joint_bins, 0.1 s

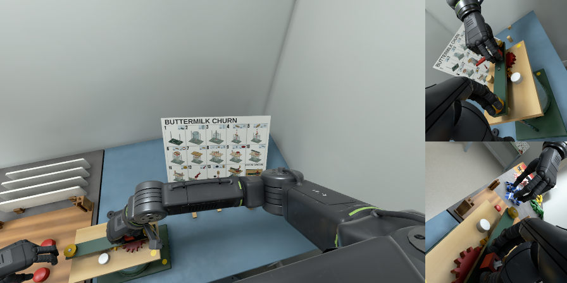R joints 41 8 -81 102 41 -61 -6, 312 168 224, 7 2 -100, -2 100 2, 22, tips 13 22 105, 20 57 106, 5 56 106, -9 36 47, -18 35 43. L joints -52 57 32 120 94 -61 -65, 282 360 252, 0 0 -100, -45 90 0, 38, tips 13 -14 104, 20 -64 105, 5 -65 105, -8 -34 55, -18 -33 50. Torso joints 925. Base. Camera 125 -16 809, 60 -16 -79, -25 -97 0

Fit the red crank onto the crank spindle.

128 128 128 128 128 128 128 101 128 127 128 128 129 128 128 129 128 128 127 130 128 128 129 128 128 128 128 128 128 128 120 128 128 128 128 128 128 128 128 128 128 128 128 128 128 128 128 128 128 128
